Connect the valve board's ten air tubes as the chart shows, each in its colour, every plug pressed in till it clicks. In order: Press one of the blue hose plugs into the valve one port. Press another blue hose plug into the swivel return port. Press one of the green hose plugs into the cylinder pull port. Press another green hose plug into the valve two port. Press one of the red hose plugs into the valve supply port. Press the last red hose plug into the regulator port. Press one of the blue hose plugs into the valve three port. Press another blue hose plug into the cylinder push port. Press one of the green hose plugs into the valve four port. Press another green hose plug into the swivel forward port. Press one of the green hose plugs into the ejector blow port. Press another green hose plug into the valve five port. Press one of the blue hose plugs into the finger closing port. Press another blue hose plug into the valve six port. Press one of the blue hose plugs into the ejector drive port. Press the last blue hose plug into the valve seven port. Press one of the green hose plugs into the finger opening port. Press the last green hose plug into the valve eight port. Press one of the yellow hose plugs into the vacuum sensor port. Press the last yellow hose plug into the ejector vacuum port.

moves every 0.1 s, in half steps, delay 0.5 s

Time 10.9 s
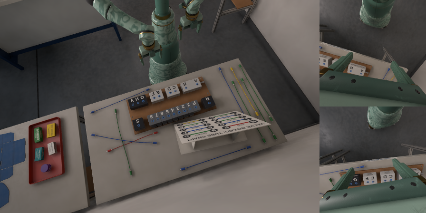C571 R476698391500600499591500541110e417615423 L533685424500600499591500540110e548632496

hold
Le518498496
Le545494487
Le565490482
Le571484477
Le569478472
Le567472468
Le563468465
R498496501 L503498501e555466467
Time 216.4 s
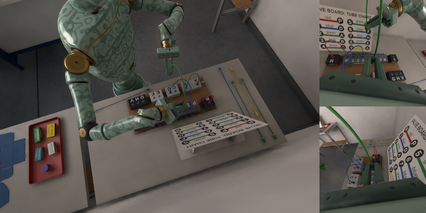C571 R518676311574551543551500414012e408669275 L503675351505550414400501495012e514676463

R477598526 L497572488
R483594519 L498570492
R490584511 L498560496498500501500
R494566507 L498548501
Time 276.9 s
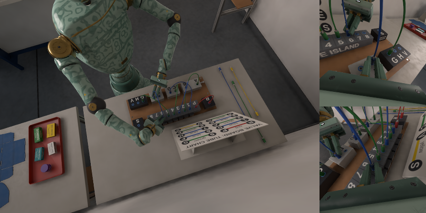C571 R492729308548557567581500442012e408677309 L477728341465547419408500540012e511682454

R500500500500500500512 L500500500500500500512
hold
hold
hold
hold
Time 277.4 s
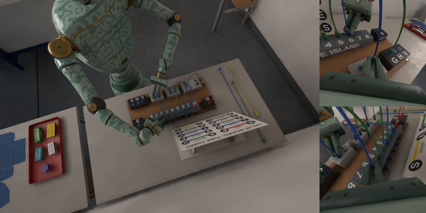C571 R492729308548557567581500442012e408677309 L477728341465547419408500540012e511682454

R499502503 L501502502502500499500
R497500499 L502502504
R493492494501500502500 L502496510
R490484487 L506486517
R485476483 L509478524
R483466479 L511470528
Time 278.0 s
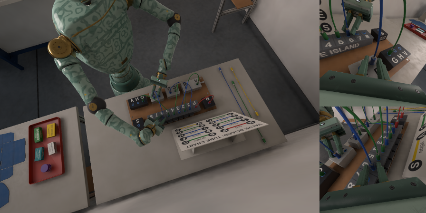C571 R493729308548557567581500442024e408677310 L477729341465547419408500540024e511682454

R483452479 L508458527501500502500
R486438485497500499500 L506446522503500501500
R489424492497502499500 L505434515507500501500
R492412497496504500500 L502422510513500500500
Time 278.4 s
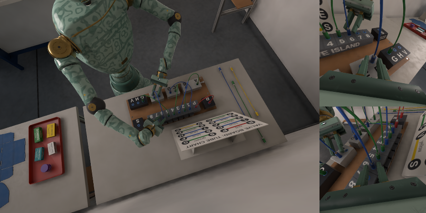C571 R491727306547557567581500442024e407675308 L478727344465547419408500540024e513681457

R490406502494506501500 L499418512521500501500
R488402508489508501500 L498418514529500501500
R484400512485512501500 L498418519540500501500e520404468
R480406514482514500500 L496422524547500502500e513396458
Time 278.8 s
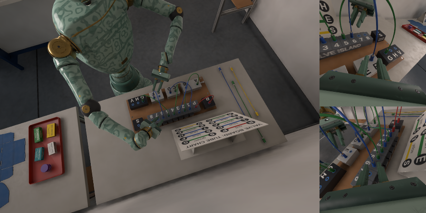C571 R488716302548558566581499442024e400670302 L480717349465548420408499539024e516675462

R477412513482516500500 L497428526553498499500
R478418515480516501500 L498432528556496498500
R476430516479516501500 L497440530556496498500
R476442514480518501500 L498452532556494496500
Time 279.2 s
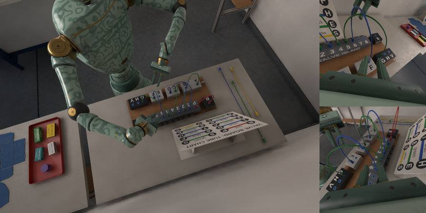C571 R486696303551562559578496437024e389662296 L480700352465561429408492538024e521659459

R476454514479518499500 L499462531556494493500
R476466514478516500500 L499470531557494490500
R474478515479516501500 L498480534557492489500
R474488515479518501500 L500488533556492487500
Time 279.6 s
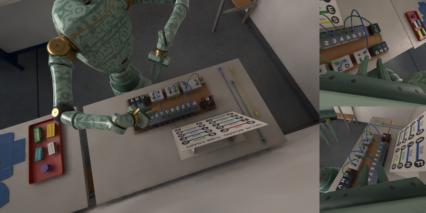C571 R481678306557570542570486430024e379654293 L480685357467584456407479530024e520639449

R474496515479518501500 L500494533557492484500
R474498515479518501500 L500496533558492481500
R474500515479518501500 L501496535557492480500
R474498515479518501500 L502494532551492478500
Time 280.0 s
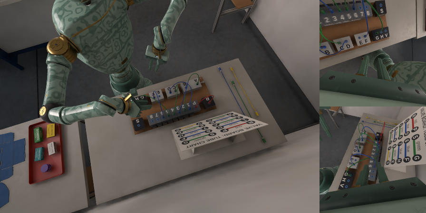C571 R476669309562575523560473424024e372648292 L480678364473596491405474515024e514624437

R476498514480516501500 L502494528545494479500
R481496511484512499500 L501496521538496482500
R488498508489508501500 L501496515525498488500
R494500505494504501500 L500498509514498493500
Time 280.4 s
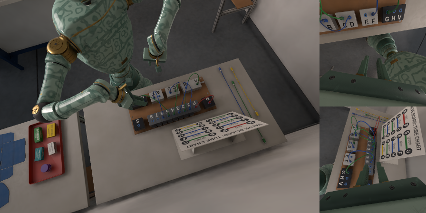C571 R470668312564577502549462422024e368646292 L480677371483594529402483500024e503616424

R497500504 L500498504507500497500
hold
hold
hold
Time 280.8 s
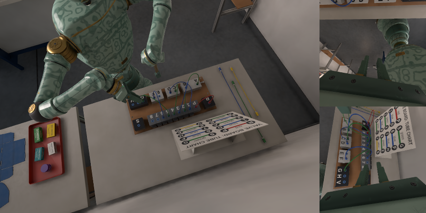C571 R466668314564576486541451423024e368643292 L480676377493583556400497492024e493612415

hold
hold
L499502503
hold
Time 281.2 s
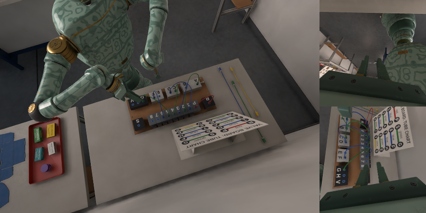C571 R465668315563576484540450423024e368643292 L480676377495580560400500491024e492612414

hold
hold
hold
B501501500
B503502501
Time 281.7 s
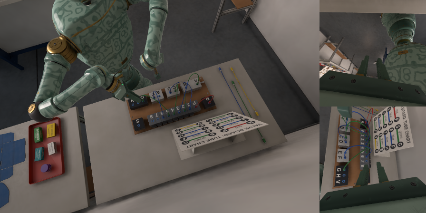C571 R465668314563576484540450423024e368643292 L480676378495580560400500492024e492612414

B505503502
B507504503
B509505503
B510506503
B512507504
B514508505
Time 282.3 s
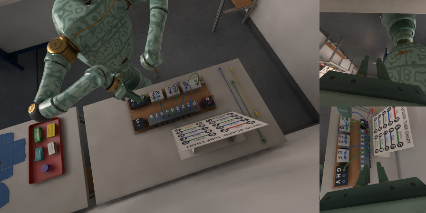C571 R466668315563576484540450423024e369643292 L481676378495580560400500491024e493612414

B515509505
B517510506
B518511506
B520512507
